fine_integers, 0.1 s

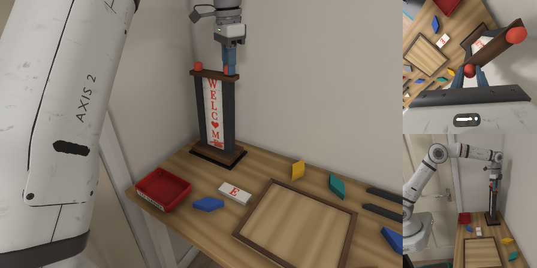R 691 115 329, 0 0 -100, 67 75 0, 27. Base. Camera 113 -180 526, 68 49 -54, 54 -84 -8
69055,11450,32872,11202,29330,1,2666,0,0,0

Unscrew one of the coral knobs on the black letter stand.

69077,11454,32842,4178,31119,9,0,16,0,0
